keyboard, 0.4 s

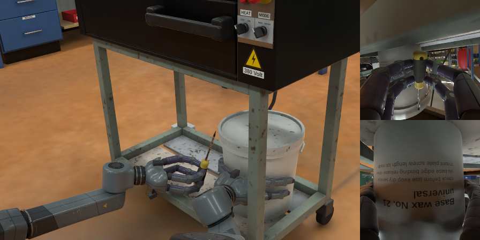R 181 711 1048, 54 24 80, -83 0 56, 151, tips 22 -104 168, 22 102 168, -22 108 165, -22 -114 161. L 13 736 1116, 94 20 27, -24 -14 96, 26, tips 22 22 175, 22 -23 175, -22 -20 175, -22 18 175. Camera 931, -3 44 90, 100 6 0

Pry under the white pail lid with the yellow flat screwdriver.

L> x15 index 1 1 -1
